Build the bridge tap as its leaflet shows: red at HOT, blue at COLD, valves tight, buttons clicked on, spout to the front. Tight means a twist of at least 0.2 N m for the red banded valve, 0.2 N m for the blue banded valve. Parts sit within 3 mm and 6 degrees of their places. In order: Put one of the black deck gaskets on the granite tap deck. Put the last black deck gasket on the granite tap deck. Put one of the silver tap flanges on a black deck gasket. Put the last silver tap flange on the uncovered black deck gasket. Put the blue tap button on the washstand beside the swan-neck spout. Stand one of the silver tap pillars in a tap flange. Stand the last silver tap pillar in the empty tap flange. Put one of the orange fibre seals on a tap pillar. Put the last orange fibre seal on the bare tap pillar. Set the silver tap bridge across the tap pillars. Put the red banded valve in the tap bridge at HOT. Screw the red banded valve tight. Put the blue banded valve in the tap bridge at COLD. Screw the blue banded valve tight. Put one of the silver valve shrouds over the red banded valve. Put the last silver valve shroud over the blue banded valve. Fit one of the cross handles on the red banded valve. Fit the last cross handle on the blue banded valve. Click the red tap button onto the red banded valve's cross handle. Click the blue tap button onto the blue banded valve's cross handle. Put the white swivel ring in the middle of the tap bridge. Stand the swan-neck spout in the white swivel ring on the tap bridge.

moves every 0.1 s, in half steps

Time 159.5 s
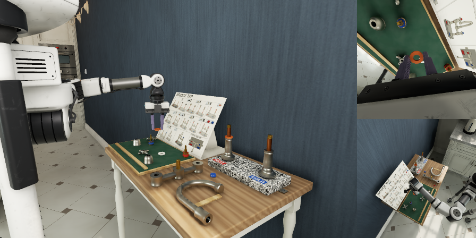C511 R478564499499600501598501520031e393513469

R593476426
R593478426
R593476426
R593476426
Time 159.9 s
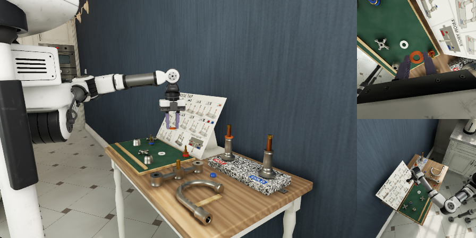C511 R496559484499600501598501520031e407510471

R593476428
R593476426
R593476426
R593476426
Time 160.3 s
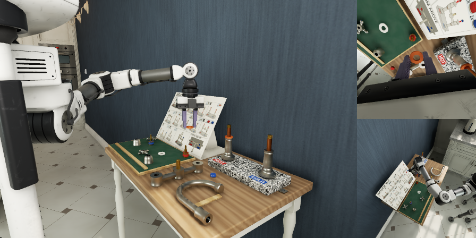C511 R515554469499600500598501520031e425507470

R593476428
R593476428
R593476426
R593476426
